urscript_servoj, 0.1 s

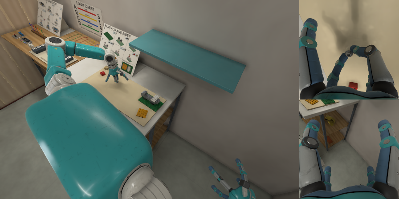R joints -11 43 53 126 107 -94 85, 302 -428 229, 57 65 -50, 50 -76 -42, 126, tips 0 -73 123, 72 0 123, 0 72 123, -72 0 123. L joints 51 87 -63 109 -91 65 -99, 420 425 57, 10 -9 -99, -68 -73 0, 10, tips 0 12 123, 76 0 121, 0 -12 123, -82 0 119. Torso joints 402. Base. Camera -31 -290 827, 49 41 -76, 70 -71 7
servoj([-0.1864, 0.7480, 0.9291, 2.2043, 1.8704, -1.6323, 1.4862]) # right
rq_move(0) # right
set_thumb([0.000, -0.073, 0.123]) # right
set_index([0.072, 0.000, 0.123]) # right
set_middle([0.000, 0.072, 0.123]) # right
set_ring([-0.072, 0.000, 0.123]) # right
servoj([0.8885, 1.5231, -1.0984, 1.8973, -1.5906, 1.1356, -1.7318]) # left
rq_move(234) # left
set_thumb([0.000, 0.012, 0.123]) # left
set_index([0.076, 0.000, 0.121]) # left
set_middle([0.000, -0.012, 0.123]) # left
set_ring([-0.082, 0.000, 0.119]) # left
set_torso([0.402])
set_base([0.000, 0.000, 0.0000])

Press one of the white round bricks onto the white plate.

servoj([-0.1908, 0.7377, 0.9225, 2.2031, 1.8621, -1.6322, 1.4746]) # right
servoj([0.8962, 1.5198, -1.1092, 1.8977, -1.5919, 1.1338, -1.7268]) # left
rq_move(255) # left
set_thumb([0.000, 0.001, 0.117]) # left
set_index([0.076, 0.000, 0.122]) # left
set_middle([0.000, 0.003, 0.114]) # left
set_ring([-0.084, 0.000, 0.117]) # left
set_torso([0.406])
set_base([0.000, 0.000, 0.0001])
